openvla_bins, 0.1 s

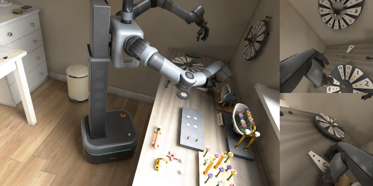R 482 -32 1417, -14 79 60, -4 -61 79, 54, tips 16 11 123, 27 82 124, 6 82 124, -13 40 67. L 460 -408 1477, -14 79 60, -84 23 -49, 41, tips 17 -18 124, 26 -76 124, 6 -75 125, -13 -40 66. Base. Camera 1530, 15 -79 -60

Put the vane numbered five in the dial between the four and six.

128 127 127 128 128 128 113 128 128 128 128 128 128 128 128 128 128 128 128 128 128 128 128 128 128 109 128 128 128 128 128 128 128 128 128 128 128 128 128 128 128
